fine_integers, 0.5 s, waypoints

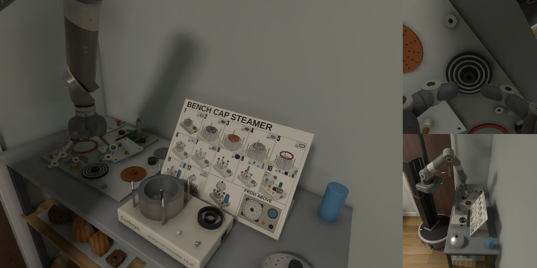R 381 266 857, -1 0 -100, -96 28 1, 30, tips 0 -28 158, 30 123 159, 0 26 160, -30 123 159. Base. Camera 282 -511 1342, 51 73 -45, 84 -54 7
38101,26583,85657,18824,-25110,-79,3031,0,-2802,15773,3034,12268,15885,0,2559,16023,-3034,12268,15884,0,0,0

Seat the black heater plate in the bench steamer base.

38131,26512,81920,18974,-25086,-1,3043,0,-2738,15759,3034,12546,15616,0,2560,16090,-3034,12547,15615,9,0,-5
